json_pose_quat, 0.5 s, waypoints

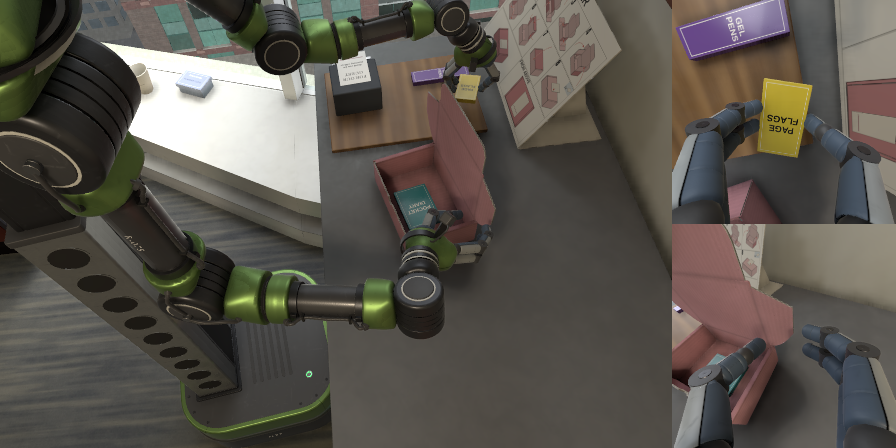R 553 -178 973, 79 45 -41, 49 -87 -1, 40, tips 0 -29 145, 12 28 147, -12 28 147. L 714 243 884, 4 17 -98, 90 -43 -4, 44, tips 0 29 145, 12 -31 147, -12 -33 146. Base. Camera 305 -640 1789, 2 55 -84, 97 -21 -11
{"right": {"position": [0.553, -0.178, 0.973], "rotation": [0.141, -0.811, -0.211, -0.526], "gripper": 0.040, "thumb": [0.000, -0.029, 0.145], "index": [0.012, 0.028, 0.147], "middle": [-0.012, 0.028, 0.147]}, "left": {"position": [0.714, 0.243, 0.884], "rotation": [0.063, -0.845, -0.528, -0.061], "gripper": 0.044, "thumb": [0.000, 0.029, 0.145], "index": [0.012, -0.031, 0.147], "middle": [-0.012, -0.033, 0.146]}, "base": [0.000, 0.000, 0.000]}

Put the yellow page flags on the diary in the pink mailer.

{"right": {"position": [0.554, -0.178, 0.973], "rotation": [0.139, -0.813, -0.209, -0.525], "middle": [-0.012, 0.028, 0.146]}, "left": {"position": [0.615, 0.245, 0.927], "rotation": [0.042, -0.903, -0.421, -0.067], "gripper": 0.030, "thumb": [0.000, 0.018, 0.142], "index": [0.012, -0.013, 0.143], "middle": [-0.012, -0.028, 0.146]}}
